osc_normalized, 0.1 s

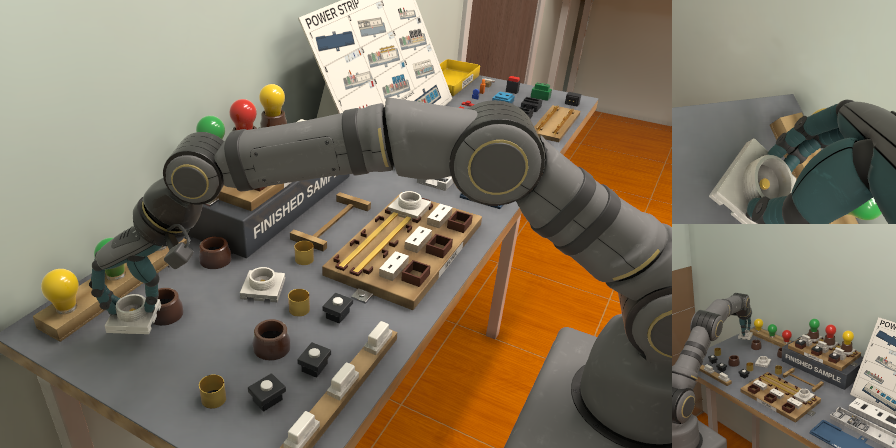R 630 260 64, 0 0 -100, 89 46 0, 31, tips 13 16 104, 20 59 106, 5 60 106. Base. Camera 91 645 578, 44 -71 -54, -85 -52 0

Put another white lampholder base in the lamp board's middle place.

[-0.067, -0.132, 0.022, 0.000, -0.002, 0.106, 0.62, 0.000, 0.013, 0.000, 0.000, -0.007, 0.000, 0.005, -0.007, 0.000, 0.000, 0.000, 0.000]
